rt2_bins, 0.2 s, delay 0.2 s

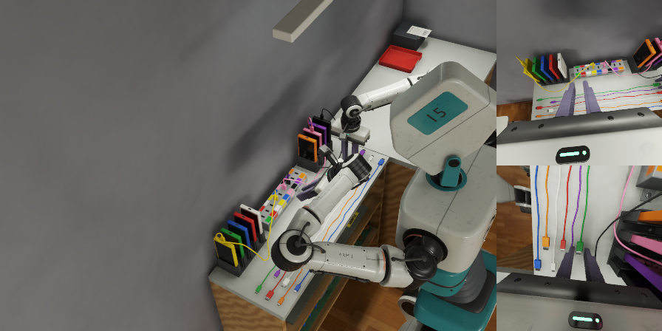R 479 -281 15, 0 0 -100, 100 0 0, 24. L 440 105 244, 64 0 -77, 0 -100 0, 20. Base. Camera -148 1034 1544, 45 -53 -72, -83 -56 -11

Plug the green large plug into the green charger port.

0 128 128 128 128 128 127 255 128 128 128 128 128 128 215 128 128 128
